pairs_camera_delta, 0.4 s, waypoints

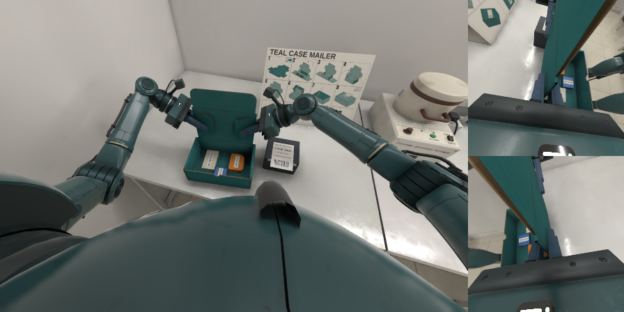R 35 -88 600, -81 23 54, 18 -78 60, 10. L -104 -106 613, 81 46 37, -19 79 -58, 8. Base. Head 11 54. Camera 1340, 0 -59 -81

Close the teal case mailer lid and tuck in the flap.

R: position x=-1 y=+0 z=+1 rotation rx=+0.1 ry=+0.0 rz=+0.3 grip=-10 | L: position x=+0 y=-1 z=+1 rotation rx=-0.3 ry=-0.4 rz=+0.0 grip=+44 | base forward=+0 left=+0 turn_left=+0.0
